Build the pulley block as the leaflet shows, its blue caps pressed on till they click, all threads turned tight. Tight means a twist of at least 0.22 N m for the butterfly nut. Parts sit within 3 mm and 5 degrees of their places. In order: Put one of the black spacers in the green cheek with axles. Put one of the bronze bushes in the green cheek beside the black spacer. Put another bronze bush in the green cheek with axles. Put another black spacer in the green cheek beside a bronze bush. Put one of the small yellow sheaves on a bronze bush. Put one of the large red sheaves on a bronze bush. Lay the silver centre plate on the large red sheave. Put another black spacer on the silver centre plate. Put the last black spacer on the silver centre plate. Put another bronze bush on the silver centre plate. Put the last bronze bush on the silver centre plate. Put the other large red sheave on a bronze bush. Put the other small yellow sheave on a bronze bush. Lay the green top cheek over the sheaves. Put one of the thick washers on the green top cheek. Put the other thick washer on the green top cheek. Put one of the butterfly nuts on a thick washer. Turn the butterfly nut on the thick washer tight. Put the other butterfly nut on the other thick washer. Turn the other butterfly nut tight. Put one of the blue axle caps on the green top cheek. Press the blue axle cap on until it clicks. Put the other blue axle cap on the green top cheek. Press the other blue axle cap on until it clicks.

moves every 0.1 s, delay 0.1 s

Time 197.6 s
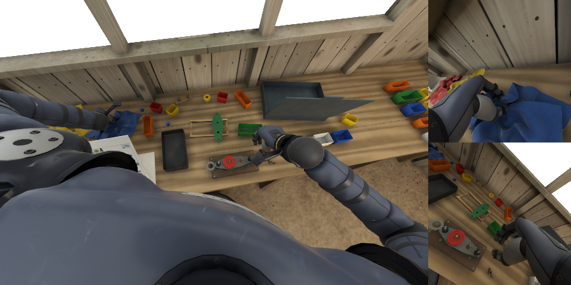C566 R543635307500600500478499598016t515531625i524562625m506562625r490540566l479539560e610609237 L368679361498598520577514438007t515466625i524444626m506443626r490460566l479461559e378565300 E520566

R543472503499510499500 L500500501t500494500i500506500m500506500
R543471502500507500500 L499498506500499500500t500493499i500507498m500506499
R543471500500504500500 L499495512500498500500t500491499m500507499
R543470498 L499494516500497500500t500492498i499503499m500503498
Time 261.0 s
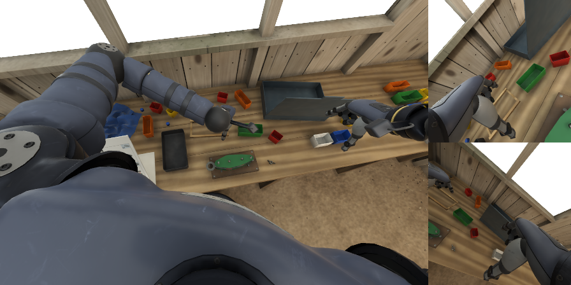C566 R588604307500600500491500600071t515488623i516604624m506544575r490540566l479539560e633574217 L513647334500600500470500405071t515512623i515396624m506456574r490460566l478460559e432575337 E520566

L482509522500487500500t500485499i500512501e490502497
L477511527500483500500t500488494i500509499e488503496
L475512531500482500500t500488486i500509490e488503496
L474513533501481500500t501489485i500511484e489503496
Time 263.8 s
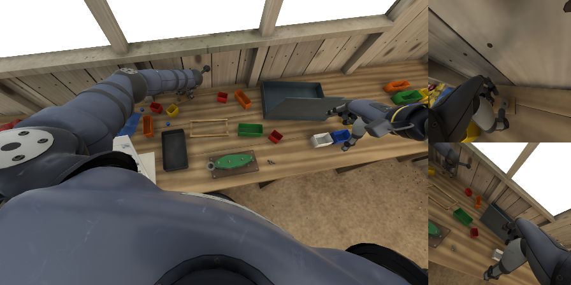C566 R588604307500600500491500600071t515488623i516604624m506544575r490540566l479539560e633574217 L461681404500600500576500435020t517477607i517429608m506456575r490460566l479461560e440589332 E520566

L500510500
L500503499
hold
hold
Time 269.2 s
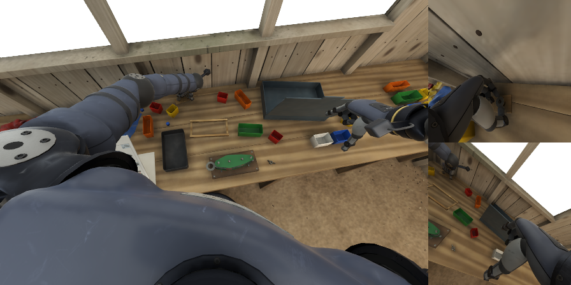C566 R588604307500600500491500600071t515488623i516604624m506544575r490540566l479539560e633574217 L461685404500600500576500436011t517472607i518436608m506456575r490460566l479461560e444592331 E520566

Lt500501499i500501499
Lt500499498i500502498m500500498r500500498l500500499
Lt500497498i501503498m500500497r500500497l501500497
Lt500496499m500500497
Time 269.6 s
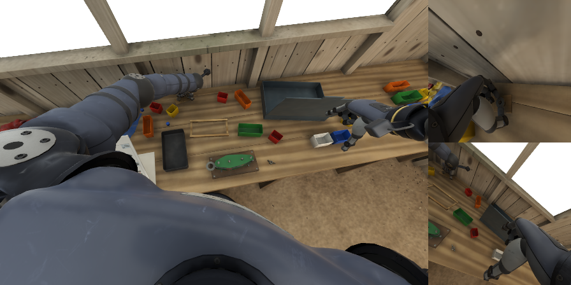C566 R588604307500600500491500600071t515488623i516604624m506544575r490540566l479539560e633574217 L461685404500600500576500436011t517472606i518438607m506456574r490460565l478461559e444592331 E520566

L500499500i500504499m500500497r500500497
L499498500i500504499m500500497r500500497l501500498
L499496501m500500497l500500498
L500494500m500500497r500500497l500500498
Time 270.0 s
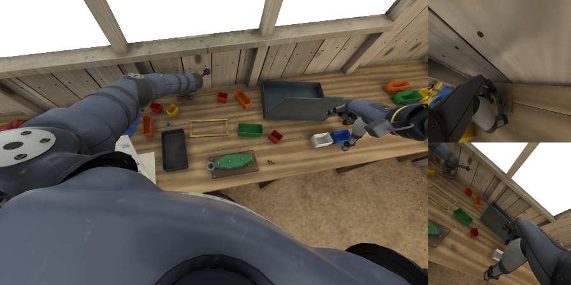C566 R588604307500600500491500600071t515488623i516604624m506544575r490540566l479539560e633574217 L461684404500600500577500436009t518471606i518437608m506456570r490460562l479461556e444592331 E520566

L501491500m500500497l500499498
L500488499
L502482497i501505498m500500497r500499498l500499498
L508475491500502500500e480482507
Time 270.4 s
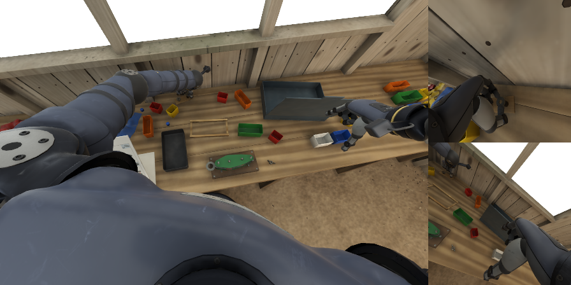C566 R588604307500600500491500600071t515488623i516604624m506544575r490540566l479539560e633574217 L461680404500600500577500436009t518470606i518437608m506456566r490460560l479460554e440589332 E520566

L515472482500504500500
L523477472500505500500m500499499r500499499l500499499
L529483464499506500500
L533488459499508500500
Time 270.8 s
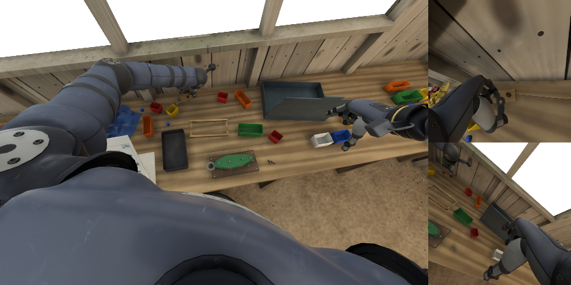C566 R588604307500600500491500600071t515488623i516604624m506544575r490540566l479539560e633574217 L469669395500600501573501431009t518470607i518437608m506456564r490459558l478459552e432582334 E520566

L535491458500509500500e499497501
L535493458500510500500e504498502
L535494458499512500500e506500501
L535494457499514500500e508502501
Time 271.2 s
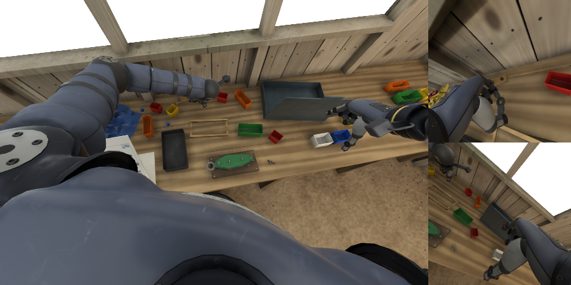C566 R588604307500600500491500600071t515488623i516604624m506544575r490540566l479539560e633574217 L484665377500600501562501422009t518470607i518437608m506455564r490459558l478459552e430581334 E520566

L535494457499515500500e510503501
L535494458500517500500e513503501
L534496458500518500500e515503501
L535496457499518500500e518504501
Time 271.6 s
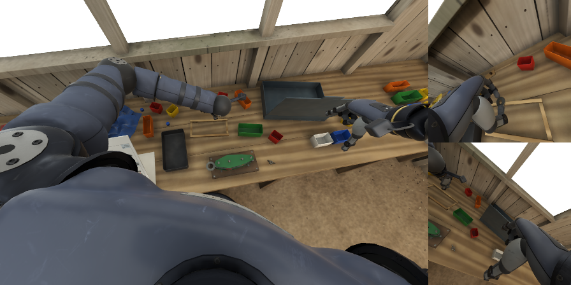C566 R588604307500600500491500600071t515488623i516604624m506544575r490540566l479539560e633574217 L499663358500600501542501409009t518470607i518437608m506455564r490459558l478459552e435582334 E520566

L535496457499517500500e521506500
L535495457500515500500e525507499
L535496457500513500500e529508498
L535496458500510500500e533509496
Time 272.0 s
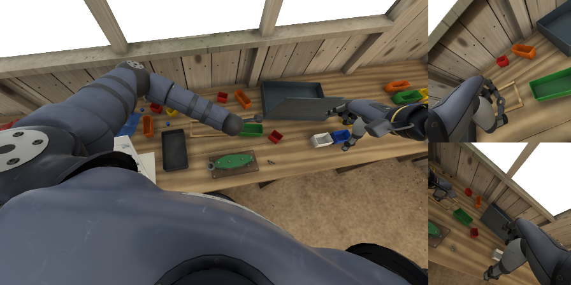C566 R588604307500600500491500600071t515488623i516604624m506544575r490540566l479539560e633574217 L514661339500600500519501402009t518470607i518437608m506455564r490459558l478459552e444585334 E520566

L535496457499508500500e536510493
L535496457499508500500e537510490
L533498459500507500500e537511488
L531500462500506500500e536511486
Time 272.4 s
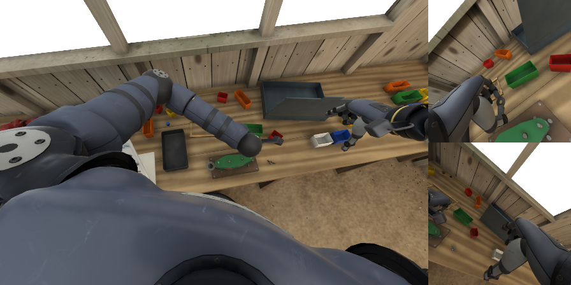C566 R588604307500600500491500600071t515488623i516604624m506544575r490540566l479539560e633574217 L529660321500600500506500400009t518470607i518437608m506455564r490459558l478459552e459589331 E520566

L527504467500504500500e531511485
L519510477500503499500e522510486
L510512487
L503507495
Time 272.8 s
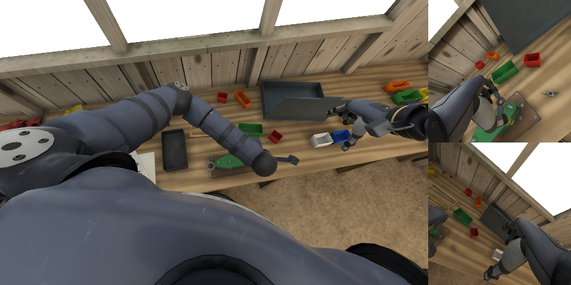C566 R588604307500600500491500600071t515488623i516604624m506544575r490540566l479539560e632574217 L539662309500600500500500400009t518470607i518437608m506455564r490459558l478459552e472594325 E520566

hold
hold
L500500500
hold
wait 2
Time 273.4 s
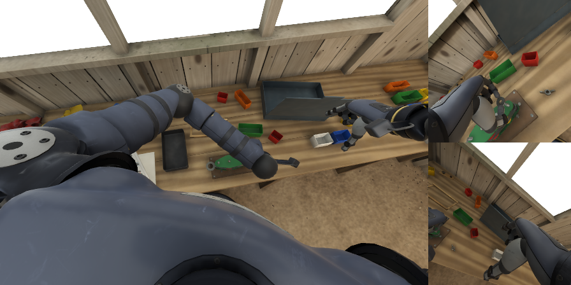C566 R588604307500600500491500600071t515488623i516604624m506544575r490540566l479539560e633574217 L539663308500600500500500400009t518470607i518437608m506455564r490459558l478459552e473595324 E520566

hold
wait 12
L499508500
L499515500
L499515499
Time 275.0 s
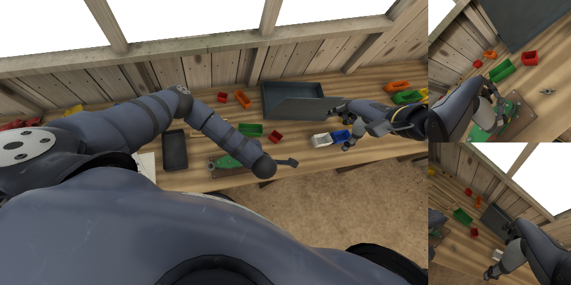C566 R588604307500600500491500600071t515488623i516604624m506544575r490540566l479539560e633574217 L539666308500600500500500400009t518470607i518437608m506455564r490459558l478459552e473595324 E520566

L500511499
L500511500
L500512500
hold
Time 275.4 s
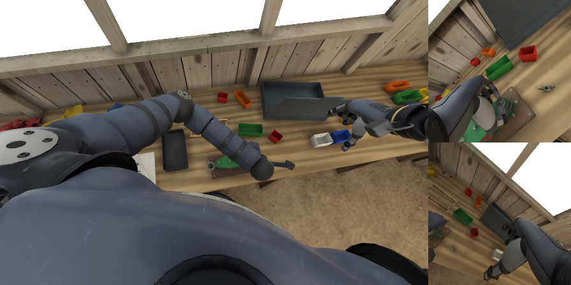C566 R588604307500600500491500600071t515488623i516604624m506544575r490540566l479539560e633574217 L539672308500600500500500400009t518470607i518437608m506455564r490459558l478459552e473599321 E520566

L499502500
hold
hold
L500500500
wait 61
Lt500499500i501504498r500499500
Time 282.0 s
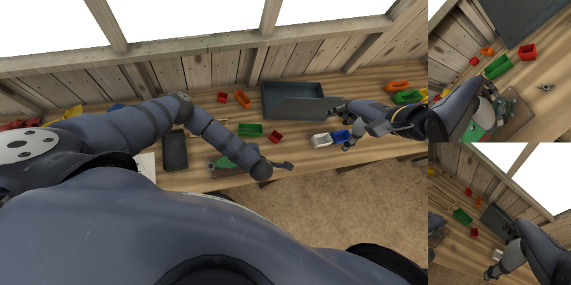C566 R588604307500600500491500600071t515488623i516604624m506544575r490540566l479539560e633574217 L539672308500600500500500400009t518470607i518437608m506455564r490459558l478459552e473599321 E520566

Lt500499500i500502499
Lt500501500i500499500r500501500
Lt500502499i500497500r500501500
Lt500504499i500496500
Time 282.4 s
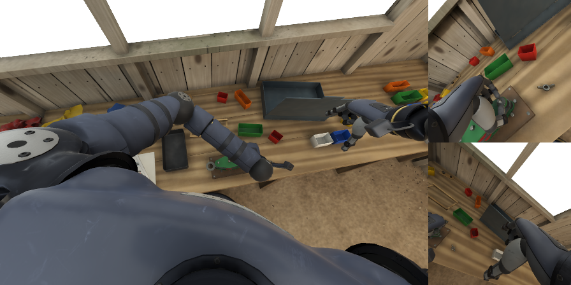C566 R588604307500600500491500600071t515488623i516604624m506544575r490540566l479539560e633574217 L539672308500600500500500400010t518471607i518437608m506455564r490459558l478459552e473599321 E520566

Lt499507500i499492500m500501504r500500502l500501501
Lt499505500m500501507l500500503
Lm500501507r500501506l500501503
Lm500500506
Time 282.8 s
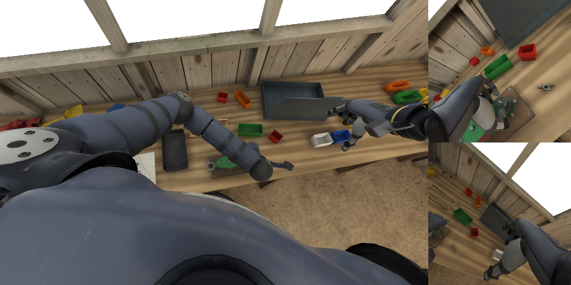C566 R588604307500600500491500600071t515488623i516604624m506544575r490540566l479539560e633574217 L539672308500600500500500400020t517477606i517429608m506457569r490459559l478459554e473599321 E520566

L500499500r500500503l501502504
L500498500r500500502
L500490500m500500501r500500502e502493504
L499482501m500500501l500500502e501490507
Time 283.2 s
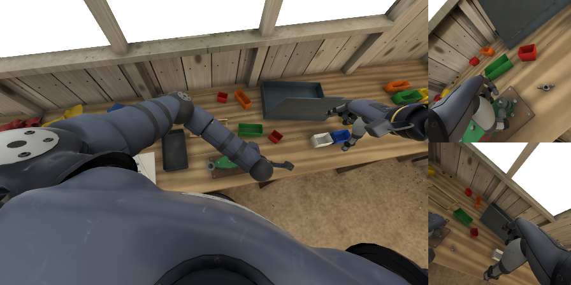C566 R588604307500600500491500600071t515488623i516604624m506544575r490540566l479539560e633574217 L539672308500600500500500400020t517478606i517428608m506456573r490460564l479461558e473599321 E520566

L496478506500499500500r500500502e496489510
L490480512500497501500
L481490523500494500500
L473503532500492500500
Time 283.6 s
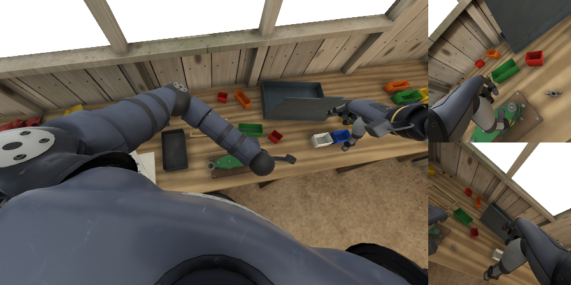C566 R588604307500600500491500600071t515488623i516604624m506544575r490540566l479539560e633574217 L536663312500600500503500400020t517478606i517428608m506456574r490460566l479461559e471594325 E520566

L468510537500490500500e469495511
L467512539500489500500e469495509
L466512539500488500500e469496507
L465511538500488500500e470496505
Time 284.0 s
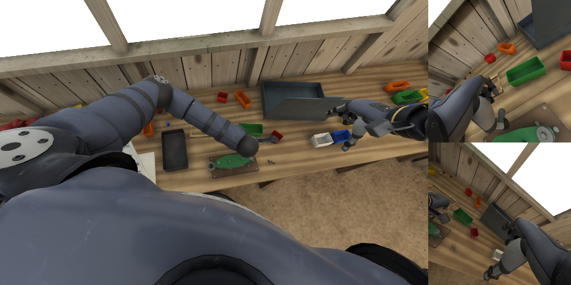C566 R588604307500600500491500600071t515488623i516604624m506544575r490540566l479539560e633574217 L523667328500600500518500402020t517478606i517428608m506456574r490460566l479461559e458592330 E520566

L464508538500486500500e471495504
L463505538500485500500e472495503
L462503537500484500500e474494502
L462502537500483500500e476493502
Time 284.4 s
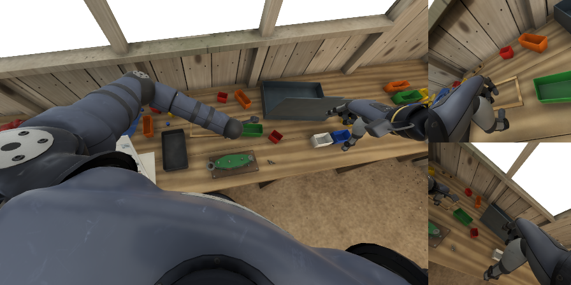C566 R588604307500600500491500600071t515488623i516604624m506544575r490540566l479539560e633574217 L507670344500600500539500408020t517478606i517428608m506456574r490460566l479461559e445590332 E520566

L461501536500483500500
L461500536500484501500
L461499536500485501500
L461499536501486500500e482492500
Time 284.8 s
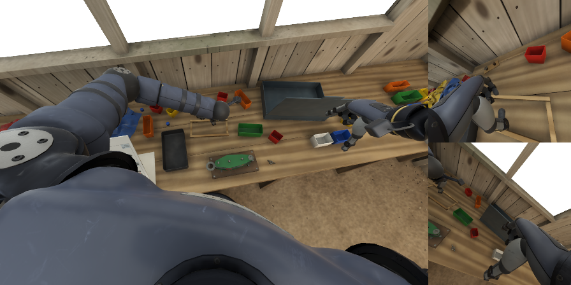C566 R588604307500600500491500600071t515488623i516604624m506544575r490540566l479539560e633574217 L490671360500600499560500420020t517478606i517428608m506456574r490460566l479461559e435588332 E520566

L461500536501487500500e484491501
L461500536500488500500e486492500
L462499536500489500500e488494500
L462499536500490500500e490494500
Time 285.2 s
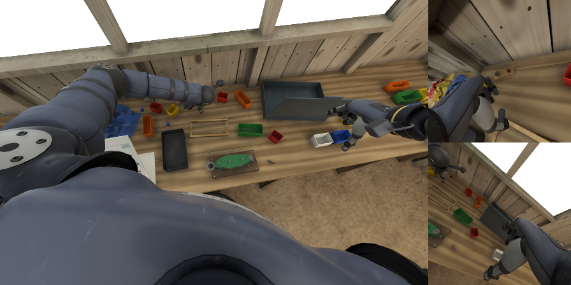C566 R588604307500600500491500600071t515488623i516604624m506544575r490540566l479539560e633574217 L473671376500600499574500433020t517478606i517428608m506456574r490460566l479461559e428585332 E520566

L462499535500491500500e493496500
L462499535501491500500e496497500
L465503533501492500500e501498501
L469506529500493500500e506503501
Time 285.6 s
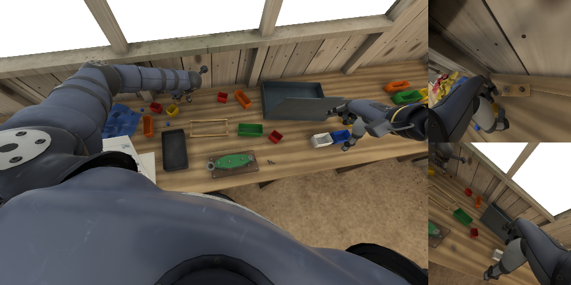C566 R588604307500600500491500600071t515488623i516604624m506544575r490540566l479539560e633574217 L457671391500600500583500444020t517478606i517428608m506456574r490460566l479461559e424582332 E520566

L478511520500495501500e510507500
L487516511501497501500
L495513505501499500500
hold
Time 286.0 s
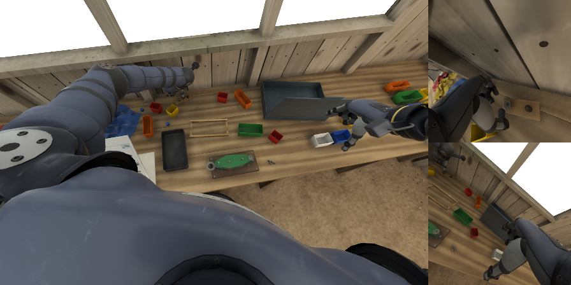C566 R588604307500600500491500600071t515488623i516604624m506544575r490540566l479539560e633574216 L449676399499600500586500450020t517478606i517428608m506456574r490460566l479461559e428585332 E520566

hold
hold
hold
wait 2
L500501500
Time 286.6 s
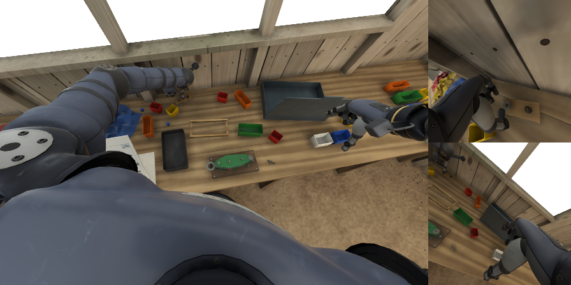C566 R588604307500600500491500600071t515488623i516604624m506544575r490540566l479539560e633574217 L449677399500600500586500450020t517478606i517428608m506456574r490460566l479461559e429586332 E520566

L500508499
L500517499
L500520499
L500518500
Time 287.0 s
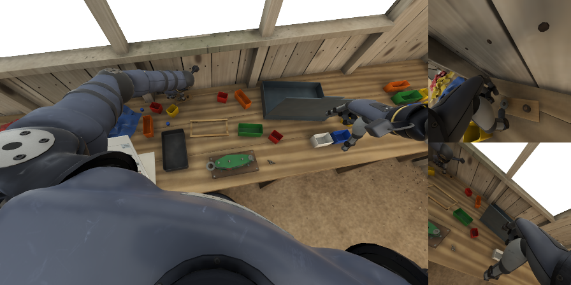C566 R588604307500600500491500600071t515488623i516604624m506544575r490540566l479539560e633574217 L449682399500600500586500450020t517478606i517428608m506456574r490460566l479461559e432589331 E520566

L500511500
hold
hold
hold
hold
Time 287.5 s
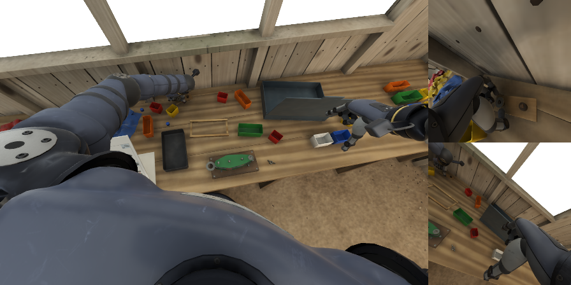C566 R588604307500600500491500600071t515488623i516604624m506544575r490540566l479539560e633574217 L449685399500600500586500450020t517478606i517428608m506456574r490460566l479461559e434591330 E520566

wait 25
L500498500
L500491500
L499483500
L499477500
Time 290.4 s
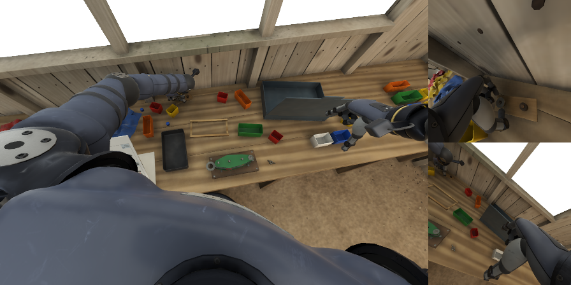C566 R588604307500600500491500600071t515488623i516604624m506544575r490540566l479539560e633574217 L449684399500600500586500450020t517478606i517428608m506456574r490460566l479461559e433590330 E520566

L501476499500499500500
L510486498500496500500
L516497498499494500500e516499504
L508498499499498500500
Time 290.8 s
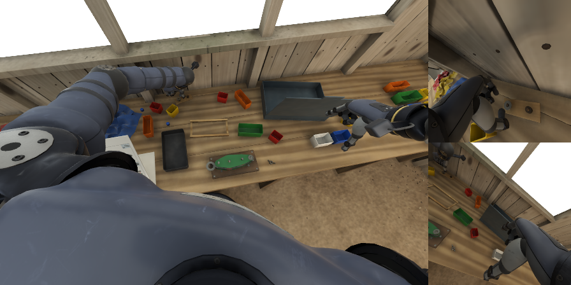C566 R588604307500600500491500600071t515488623i516604624m506544575r490540566l479539560e633574217 L450675399500600501588500452020t517478606i517428608m506456574r490460566l479461559e429586332 E520566

L494494502500503500500
L487500502500504500500
L489509501500503500500
L494509500
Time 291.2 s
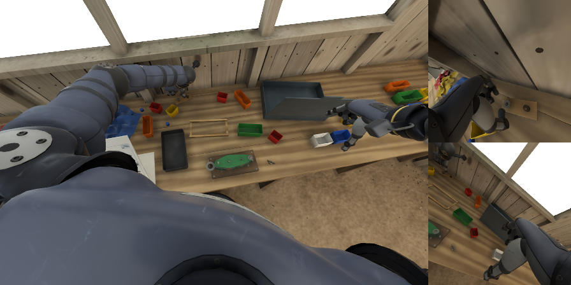C566 R588604307500600500491500600071t515488623i516604624m506544575r490540566l479539560e633574217 L449675399500600500587500451020t517478606i517428608m506456574r490460566l479461559e429585332 E520566

hold
hold
hold
hold
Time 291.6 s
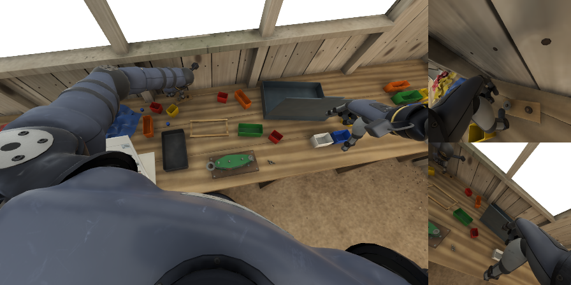C566 R588604307500600500491500600071t515488623i516604624m506544575r490540566l479539560e633574216 L448677399500600500587500450020t517478606i517428608m506456574r490460566l479461559e429586331 E520566

hold
hold
L500502500
L501509500
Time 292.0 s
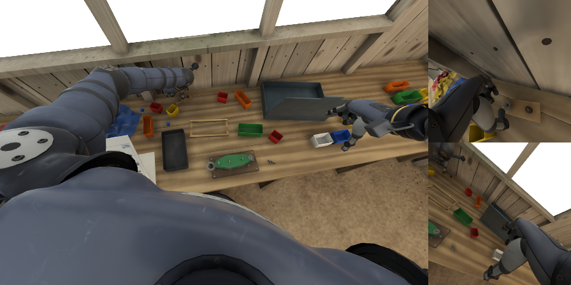C566 R588604307500600500491500600071t515488623i516604624m506544575r490540566l479539560e633574217 L449677399500600500587500450020t517478606i517428608m506456574r490460566l479461559e429586331 E520566

L501516499
L500519499
L500518500
L500511500
